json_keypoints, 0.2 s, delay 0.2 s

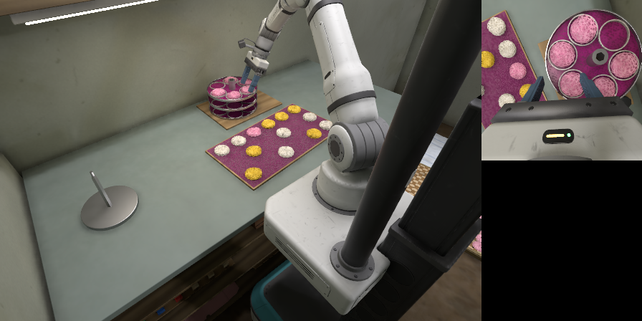R 660 -138 943, 12 41 -90, 97 -26 2, 72. Base. Camera -183 499 1469, 61 -42 -67, -60 -80 -4
{"arm": {"points": [645.4, -187.3, 1051.2, 615.7, -126.5, 941.9, 704.5, -150.0, 943.3]}, "base": [0.0, 0.0, 0.000]}

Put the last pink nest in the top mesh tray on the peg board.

{"arm": {"points": [549.7, -133.2, 1048.9, 526.6, -68.8, 940.1, 612.1, -102.1, 940.9]}}
